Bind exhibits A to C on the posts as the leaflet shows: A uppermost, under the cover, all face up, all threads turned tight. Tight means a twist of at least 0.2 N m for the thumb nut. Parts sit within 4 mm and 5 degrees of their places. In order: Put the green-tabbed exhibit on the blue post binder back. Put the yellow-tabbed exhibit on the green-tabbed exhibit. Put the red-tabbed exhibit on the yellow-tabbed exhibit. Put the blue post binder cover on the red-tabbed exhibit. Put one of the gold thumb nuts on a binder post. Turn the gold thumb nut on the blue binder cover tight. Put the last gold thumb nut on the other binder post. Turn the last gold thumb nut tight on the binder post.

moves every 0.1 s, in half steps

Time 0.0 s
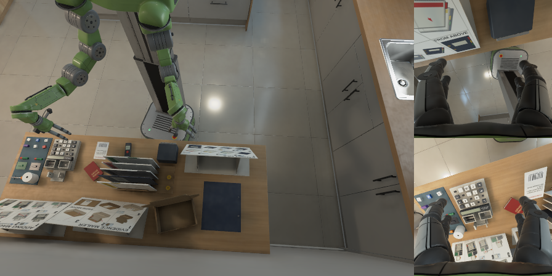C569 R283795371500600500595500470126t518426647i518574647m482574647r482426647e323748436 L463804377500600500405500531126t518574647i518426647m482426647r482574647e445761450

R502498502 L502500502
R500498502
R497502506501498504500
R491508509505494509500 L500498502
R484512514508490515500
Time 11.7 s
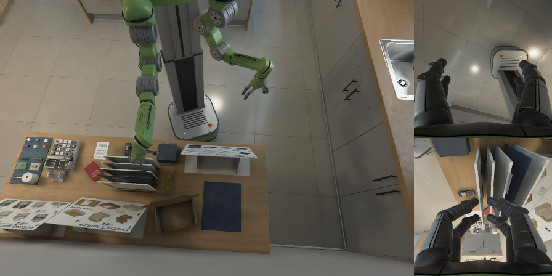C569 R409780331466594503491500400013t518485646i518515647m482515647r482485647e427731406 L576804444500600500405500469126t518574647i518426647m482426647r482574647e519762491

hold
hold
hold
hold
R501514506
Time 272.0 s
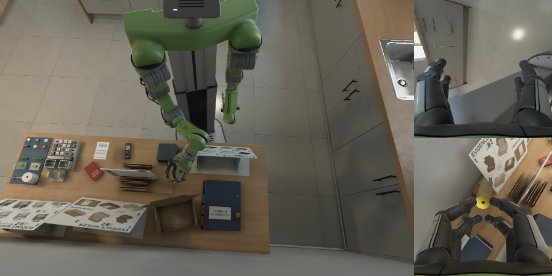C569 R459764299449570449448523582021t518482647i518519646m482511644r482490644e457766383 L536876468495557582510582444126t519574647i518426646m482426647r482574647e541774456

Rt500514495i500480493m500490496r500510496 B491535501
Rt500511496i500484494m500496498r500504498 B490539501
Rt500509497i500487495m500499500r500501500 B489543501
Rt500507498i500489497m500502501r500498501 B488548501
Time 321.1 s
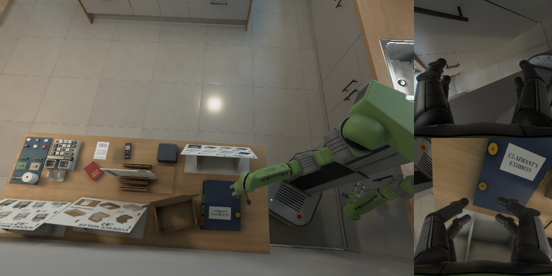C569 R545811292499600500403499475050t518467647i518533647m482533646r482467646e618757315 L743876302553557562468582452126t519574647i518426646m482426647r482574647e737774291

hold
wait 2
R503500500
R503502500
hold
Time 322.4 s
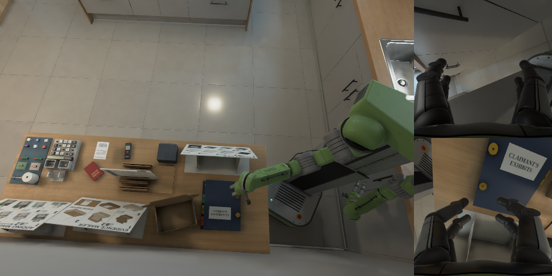C569 R545811292500600500403500475050t518467647i518533647m482533646r482467646e618757315 L743876302553557562468582452126t519574647i518426646m482426647r482574647e737774291

done
